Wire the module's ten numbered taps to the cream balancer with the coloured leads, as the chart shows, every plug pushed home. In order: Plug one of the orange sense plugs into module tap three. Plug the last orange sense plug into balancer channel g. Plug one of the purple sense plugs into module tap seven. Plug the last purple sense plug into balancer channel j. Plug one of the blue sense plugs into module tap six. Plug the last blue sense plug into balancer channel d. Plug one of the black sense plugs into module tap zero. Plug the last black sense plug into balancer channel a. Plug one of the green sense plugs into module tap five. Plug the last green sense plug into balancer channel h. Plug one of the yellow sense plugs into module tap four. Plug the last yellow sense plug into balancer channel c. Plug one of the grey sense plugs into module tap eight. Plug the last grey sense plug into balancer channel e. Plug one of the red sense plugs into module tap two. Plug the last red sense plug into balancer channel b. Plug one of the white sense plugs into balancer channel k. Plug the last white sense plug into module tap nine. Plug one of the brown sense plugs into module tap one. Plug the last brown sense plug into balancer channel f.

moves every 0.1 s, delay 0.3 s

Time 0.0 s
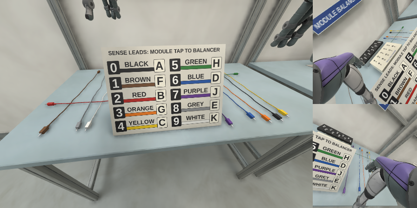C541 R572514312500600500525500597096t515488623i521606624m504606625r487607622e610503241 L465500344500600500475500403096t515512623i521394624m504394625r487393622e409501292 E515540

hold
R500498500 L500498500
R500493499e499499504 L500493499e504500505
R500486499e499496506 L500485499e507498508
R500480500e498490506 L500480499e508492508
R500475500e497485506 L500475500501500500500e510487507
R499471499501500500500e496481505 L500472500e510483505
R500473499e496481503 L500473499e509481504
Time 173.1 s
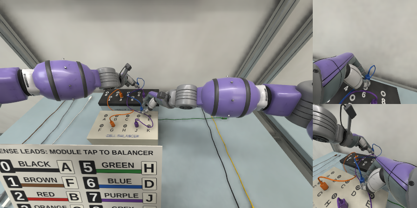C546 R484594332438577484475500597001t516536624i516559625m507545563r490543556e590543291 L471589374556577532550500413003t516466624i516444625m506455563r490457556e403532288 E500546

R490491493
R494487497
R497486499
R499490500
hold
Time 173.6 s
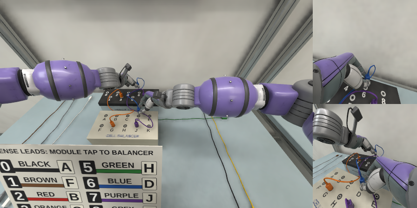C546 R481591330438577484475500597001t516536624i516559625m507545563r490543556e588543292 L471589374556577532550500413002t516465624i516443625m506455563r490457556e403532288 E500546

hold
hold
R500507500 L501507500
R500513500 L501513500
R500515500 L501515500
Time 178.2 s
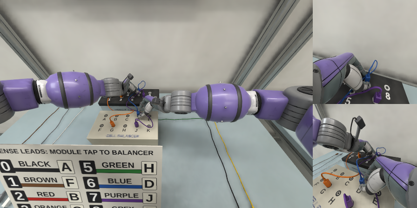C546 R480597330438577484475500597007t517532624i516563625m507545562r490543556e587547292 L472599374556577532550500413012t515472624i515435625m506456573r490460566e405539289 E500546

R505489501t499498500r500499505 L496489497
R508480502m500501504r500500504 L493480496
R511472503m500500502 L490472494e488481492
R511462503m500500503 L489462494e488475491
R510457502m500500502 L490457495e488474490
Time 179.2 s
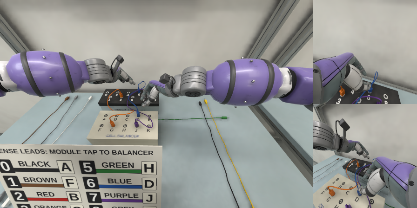C546 R486576331438577484476500597012t515527624i515566625m506544573r490540566e593531290 L466578371555577532549501413013t515473624i515434625m507457574r490460566e398526283 E500546

R510489480493509486500 L500488504504511515500
R510490480494509486500 L499489503504511515500
R510489480494509485500 L499488503504511515500
R510490479494509485500 L500488503504511515500
R510490480493509485500 L500490504504511515500e506485501
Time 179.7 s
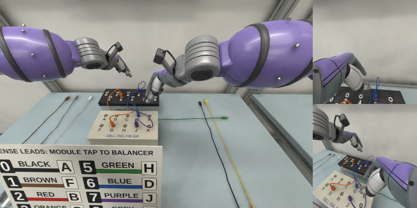C546 R493565322453587484491513599012t515527624i515566625m506543574r490540566e591515289 L464566372541586528532516406013t515473624i515434625m507457574r490460566e399517283 E500546

R510490480493509485500 L500489504504511515500
R510490480494509485500e480473500 L500489503504510515500
R510491480494509486500e480475499 L499490502504510514500
R510490481494509486500 L499489503504511515500
R509490481494509486500 L500488503504511515500
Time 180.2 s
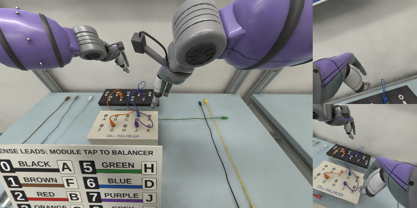C546 R498561312472594481510523597012t515527624i515566625m506544574r490540566e585504290 L464561374524593528509527404013t515473624i515434625m507457574r490460566e401511283 E500546

R509491482494509486500 L500491502503510514500
R507493486495507489500 L500492502503508511500
R504495490496504492500 L500495501502505508500
R502498495 L500497501501503504500
R501499499499501499500
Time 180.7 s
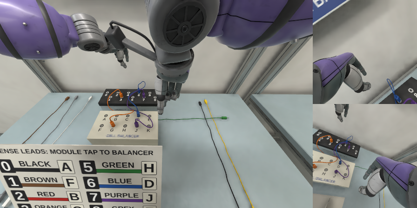C546 R505556302492596475532527591012t515527624i515566625m506544574r490540566e576493289 L463556375505595532484532407013t515473624i515434625m507457574r490460566e404506283 E500546

hold
R500500500
B500500499
B500498493
B500495480
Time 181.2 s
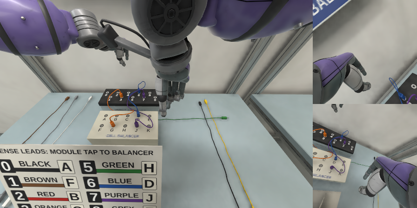C546 R506554299497596471538528588012t515527624i515566625m506544574r490540566e573491289 L462555375500594534476533409013t515473624i515434625m507457574r490460566e405504283 E500546

B500491464
B500487451
B500484440
B500482432
B500480424
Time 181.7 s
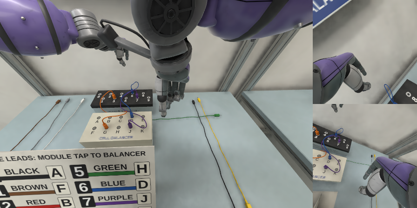C546 R506555299497596471538528588012t515527624i515566625m506544574r490540566e571491290 L462555375500594534476533409013t515473624i515434625m507457574r490460566e403505281 E500546

B500480424
B500480423
B500481428
B500483434
B500485444
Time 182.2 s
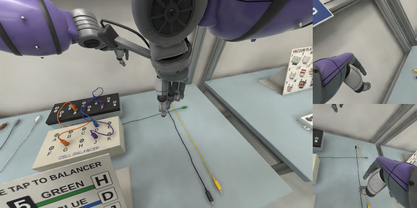C546 R506555299497596471537528588012t515527624i515566625m506544574r490540566e573491289 L462555375500594533476532408013t515473624i515434625m507457574r490460566e405504283 E500546

B500489457
B500492471
B500497487
hold
hold
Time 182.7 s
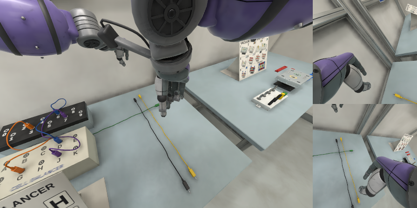C546 R506555299497596471537528588012t515527624i515566625m506544574r490540566e573491289 L462555375500594534476533408013t515473624i515434625m507457574r490460566e404504283 E500546

hold
hold
hold
hold
hold
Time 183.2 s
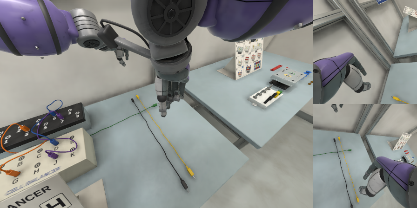C546 R506555299497596471537528588012t515527624i515566625m506544574r490540566e573491289 L462555375500594534476533408013t515473624i515434625m507457574r490460566e405505283 E500546

R502504497499501498500 L500504500501502502500
R504510493498503495500 L500510501502504506500
R507518487496506491500 L500518502502507510500
R508523483495508487500 L500523502503510513500
R510526481494509485500 L499527502504511515500
R510526481494508486500 L498527502505511515500
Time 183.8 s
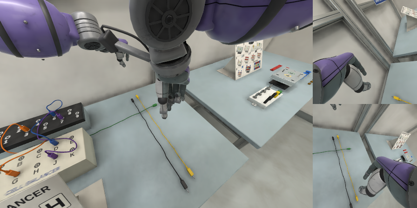C546 R507556298499595470540528587012t515527624i515566625m506544574r490540566e572492290 L462557376497594535473533410013t515473624i515434625m507457574r490460566e405505284 E500546

R511527480494509486500 L499527502505512515500e503508505
R511527480494509485500 L500527502504512515500
R510527481494509485500e474512510 L500527502504512515500
R511528481494509485500e474513509 L499528502504512515500
R511528481494508486500 L498527502504511515500e500519505
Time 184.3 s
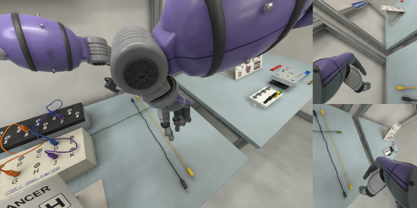C546 R513570287518589459561523576012t515527624i515566625m506544574r490540566e558496296 L461571377480587544446528421013t515473624i515434625m507457574r490460566e407510287 E500546

R511528480494508486500 L499527502504511515500
R511527480494509486500 L499528502504511515500
R511527481494509486500 L499527502505512515500
R511529482494508486500 L498529501505511515500
R510532483495507487500e487540508 L498532501504510513500
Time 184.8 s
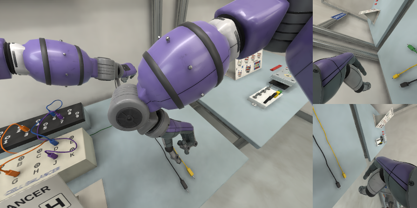C546 R519583277531579447575514565012t515527624i515566625m506544574r490540566e547503300 L460583378469578554427516434013t515473624i515434625m507457574r490460566e408517290 E500546

R507537488497505492500e494546507 L499537501502507509500
R504543494498503496500e498549505 L500543501501504505500
R502538498499502498500e499540502 L500538500501502502500
R500528499e502531500 L500528500
R500514500e503517499 L500514500
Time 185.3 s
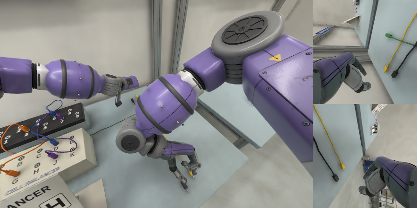C546 R525599268540565435585501553012t515527624i515566625m506544574r490540566e540522304 L459599380462566566414502449013t515473624i515434625m507457574r490460566e410527293 E500546

R500506500
hold
hold
R500506500 L500507500
R500514500 L499514500
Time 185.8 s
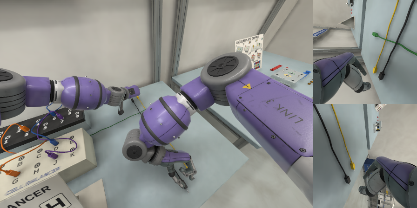C546 R525611268540564434586500552012t515527624i515566625m506544574r490540566e540536304 L459611380462564567413500451013t515473624i515434625m507457574r490460566e412537294 E500546

R500523500e500521498 L499523499
R499527501e503529497 L499527500
R500524500e503526497 L500525499
R500516500 L500517500
R500510500 L500509500
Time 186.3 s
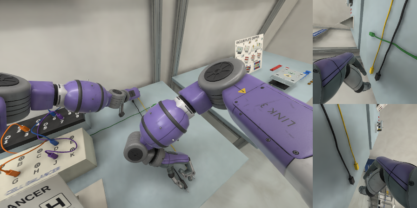C546 R525618268540564434586500552012t515527624i515566625m506544574r490540566e540544303 L459618380462564567413500451013t515473624i515434625m507457574r490460566e413544293 E500546

R500507500 L500506500
L500503500
hold
hold
Rt500502500i500499500 Lt501497500i500502500
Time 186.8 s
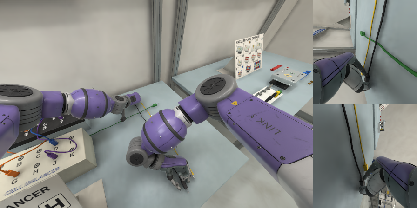C546 R525624268540564434586500552012t515527624i515566625m506544574r490540566e540548302 L459624380462564567413500451013t515473624i515434625m507457574r490460566e414547293 E500546

Rt500504500i500497500 Lt501495500i501505500
Rt500504500 L500500500t501495500
Rt500504500i500497500 Lt500495500i500505500
Rt500503500i500497500 Lt500496500i500505500
Rt500503500i500497500 Lt500496500i500505500
Rt499503500i500496500 Lt500495500i501506500
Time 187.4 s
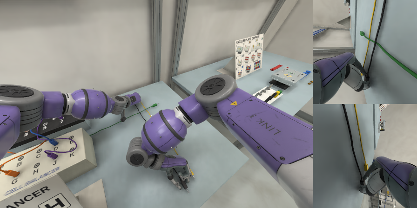C546 R525624268540564434586500552008t515531624i515564625m506544574r490540566e540548302 L459624380462564567413500451007t515469624i516437626m507457574r490460566e414548293 E500546

Rt499504500i500496500 Lt501498499i501504499
Rt500502500i500498500 Lt501492497i502509496m500500498r500499498
Rt501504499i501496499 Lt501487495i502514494m500500497r500500497
Rt502509497i502491497m500500497r500500497 Lt501488496i502512496m500500497r500500497
Rt502513495i502487495 Lt501490497i502510497m500500497r500500497
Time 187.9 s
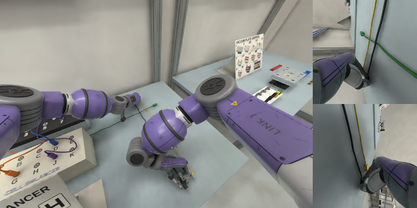C546 R525624268540564434586500552003t515534624i516560626m506544574r490540566e540548302 L459624380462564567413501451002t515465625i516440627m506457574r490460566e414548293 E500546

Rm500500497r500500497 Lt501492497i501509497m500500497r500500497
Rt501514495i502487495m500500497r500500497 Lt501490497i501511496m500500497r500500497
Rm500500497 Lt501492497i501509497m500500497r500500497
Rm500500497r500500497 Lt501493498i501507498m500500497r500499497
Rm500500497r500501497 Lt501494498i501506498m500500497
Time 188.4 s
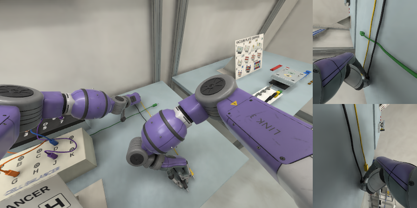C546 R525624268540564434586500552000t515536624i516559625m506544571r490540563e540548302 L459624380462564567413500451001t515465624i516441625m507456570r490460562e414548293 E500546

Lt501492498i501507498m500499498r500499499
Rm500500497r500501498 Lt501488496i502512496m500499498r500499499
Lt501486496i502513495m500499498
Rt502514496m500500497r500501498 Li502514495r500499499
Lt502487496r500499499
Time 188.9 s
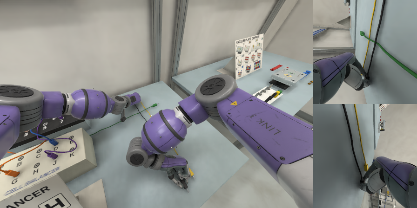C546 R525624268540564434586500552000t515536624i516558625m507544566r490541558e540548302 L459624380462564567413500451002t515465624i516442625m507456565r490459558e414548293 E500546

Lm500500499
hold
R500499500 L500499500
R499494501 L500494499
R498486503 L501487498
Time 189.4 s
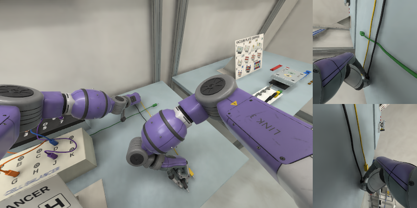C546 R525624268540564434586500552000t515536624i516559625m507544563r490542556e540548302 L459624380462564567413500451001t515465624i516442625m507455563r490457556e414548293 E500546

R497476505501499501500 L502476497500499499500e496478502
R495468507501498503500 L502467496499497498500
R491463511502495507500 L500462497498494494500t502485495i503515495
R487461515502492511500 L499462497496492489500t502487495i503513495
R484460517503490513500e505456501 L498460498496490486500i502513495
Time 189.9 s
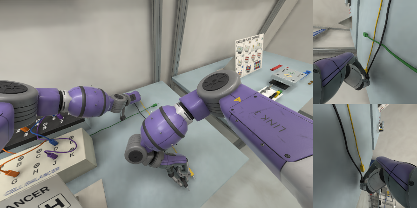C546 R524619269540565435585500552000t515536624i516559625m507544563r490542556e541544303 L460619379462565567413501450001t515465624i516442625m507455563r490457556e413543293 E500546

R483461518503489514500e503450498 L498460499496489485500
R483460518504489515500e509453496 L497459500496488484500
R483461518504489516500e516463495 L497461499495489484500
R484461518504489516500 L497460499496489485500
R484462518503489515500 L497461499496489485500
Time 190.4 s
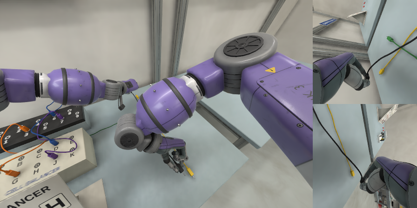C546 R516598278534576445574514566000t515536624i516559625m507544563r490542556e545519304 L459598377468576556424515436001t515465624i516442625m507455563r490457556e406528290 E500546

R484461518503489515500 L497461500496489485500e494478492
R484461518504489515500e522475491 L496461500495488485500
R485462518504489515500e519468486 L497462499495488485500e499487497
R484461518504489515500e518471485 L497462499496489485500e494487491
R484461519504490515500e521481488 L496462499496489485500e494484490
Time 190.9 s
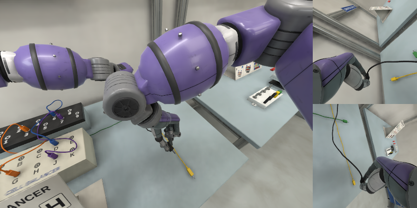C546 R507578288521587456553528580000t515536624i516559625m507544563r490542556e555505300 L458578376480587545445528421001t515465624i516442625m507455563r490457556e402517286 E500546

R485463518504490515500e521490491 L496462499496489485500e495484491
R489472514503492512500 L498471499497492488500
R492481510502494508500 L498481500498494493500
R496490505501497504500 L498490500499497496500
R498496502
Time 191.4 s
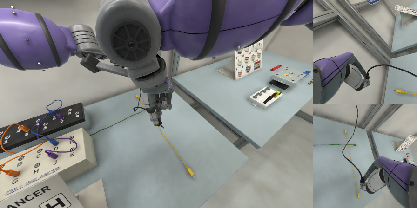C546 R499560296506593464531533589000t515536624i516559625m507544563r490542556e563496295 L457560375495593536469533411001t515465624i516442625m507455563r490457556e400512282 E500546

hold
hold
hold
hold
B500502503
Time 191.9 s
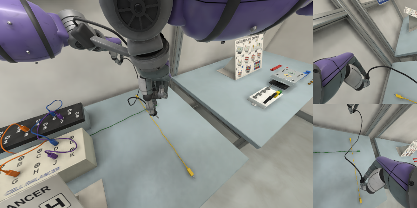C546 R497555299501594466524533591000t515536624i516559625m507544563r490542556e566496294 L457555375501594535476534409001t515465624i516442625m507455563r490457556e399510281 E500546

B499507510
B498513518
B496518527
B495523534
B494528541
B493532547
B493534551
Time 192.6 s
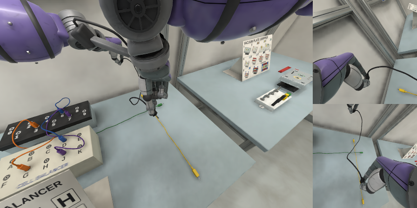C546 R497555299501594466524533591000t515536624i516559625m507544563r490542556e566496294 L456555375500594535476534409001t515465624i516442625m507455563r490457556e399510281 E500546

B492536554
B492537555
B491538557
B492536555
B492536554
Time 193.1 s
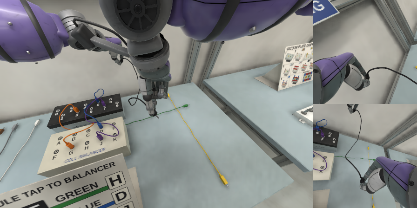C546 R497555299501594466524533591000t515536624i516559625m507544563r490542556e566496294 L457555375501594535476534409001t515465624i516442625m507455563r490457556e400510281 E500546

Rt503514495i502487496m500501499r500501500 B493534550
B493531545
B494526539
R502500499500500501500 B496521533
B497516525
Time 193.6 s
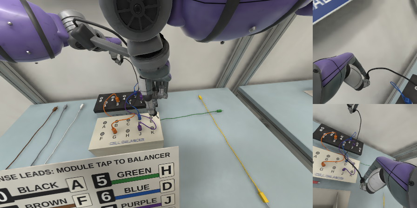C546 R497555299501594466524533591000t516536624i516559625m507545563r490543556e564496295 L457555375501594535476534409001t515465624i516442625m507455563r490457556e397510279 E500546

R502500501 B498511516
B499506508
hold
hold
hold
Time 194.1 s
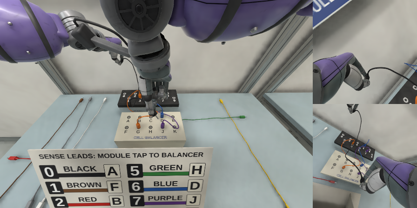C546 R497555299500594466524533591000t517537624i516559626m507545562r490543556e567496294 L457555375501594535476534409001t515465624i516442625m507455563r490457556e400510281 E500546

Rt501512496i502486495
hold
hold
hold
hold
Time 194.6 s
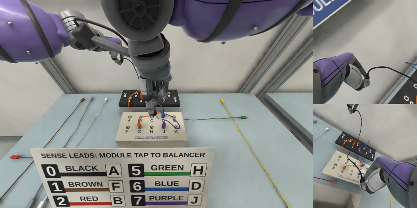C546 R497555299500594466523533591001t516537624i516559625m507545562r490543556e566496294 L457555375501594535476534409001t515465624i516442625m507455563r490457556e399510281 E500546

hold
hold
hold
hold
R498501503501498503500 L499501500499498498500
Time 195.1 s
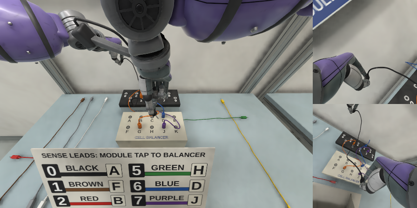C546 R497555299500594466523533591001t516537624i516559625m507545562r490543556e566496294 L457555375501594535476534409001t515465624i516442625m507455563r490457556e399510281 E500546

R494503507502496506500 L498503499498496494500
R490505512502493509500 L497506499497493490500
R487507515503491512500 L497509499497490487500
R485508518504490515500 L496510499496489486500
R485509518504489516500 L496510498496489485500
R485509518504489516500 L496509498496489485500
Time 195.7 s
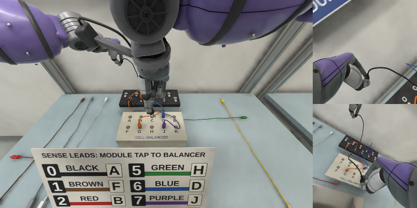C546 R493556303494594468514533593001t516537624i516559625m507545562r490543556e570500295 L456556375508594532486533407001t515465624i516442625m507455563r490457556e398513281 E500546

R485509518504489516500 L496511498496489485500
R484509519504489516500 L496510499496489485500
R484509519504489516500 L496511498496488485500e496506497
R484509519505489516500t500512496 L496509498496489485500e496506497
R485509519505489516500 L496509498496489485500
